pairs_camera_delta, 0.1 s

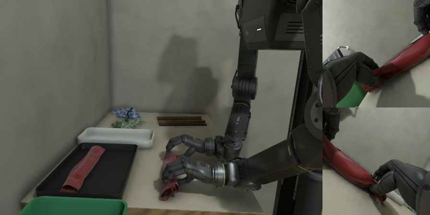R 35 161 796, -80 58 18, -60 -79 -11, 17, tips 13 25 104, 18 54 105, 3 55 105, -10 55 102, -24 56 92. L 22 197 641, -79 57 22, 60 78 17, 14, tips 12 -26 104, 18 -53 105, 4 -53 105, -10 -53 102, -23 -55 92. Base. Camera 373, 2 -97 -24

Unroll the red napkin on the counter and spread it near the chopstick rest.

R: position x=+3 y=-2 z=-1 rotation rx=+0.1 ry=+0.2 rz=-0.8 grip=+7 thumb thumb_x=+0 thumb_y=-5 thumb_z=+0 index index_x=+0 index_y=+4 index_z=+0 middle middle_x=+0 middle_y=+4 middle_z=+0 ring ring_x=+0 ring_y=+4 ring_z=+0 little little_x=+1 little_y=+5 little_z=+0 | L: position x=+3 y=-2 z=-1 rotation rx=+0.1 ry=+0.1 rz=-0.5 grip=+9 thumb thumb_x=+0 thumb_y=+6 thumb_z=+0 index index_x=+0 index_y=-6 index_z=+0 middle middle_x=+0 middle_y=-6 middle_z=+0 ring ring_x=+0 ring_y=-6 ring_z=+0 little little_x=+0 little_y=-6 little_z=+0 | base forward=+0 left=+0 turn_left=+0.0
